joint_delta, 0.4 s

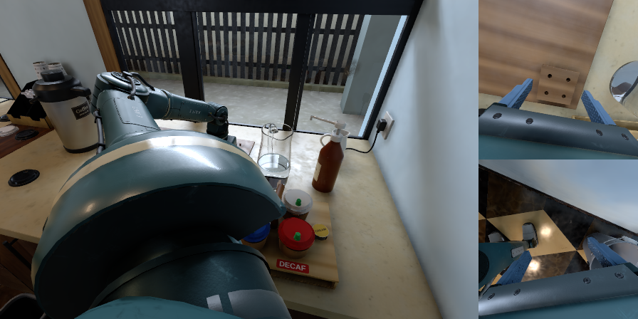R joints 3 37 -87 50 -160 14 -113, 91 -360 488, 0 -1 -100, 2 -100 1, 110. L joints 78 105 -107 75 -81 58 22, 219 710 918, 6 7 -100, 80 -60 1, 96. Torso joints 476. Base. Head 70 36. Camera 59 82 1418, 28 76 -59, 94 -34 0

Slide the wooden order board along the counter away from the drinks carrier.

L485479451485531442497500 B500500500
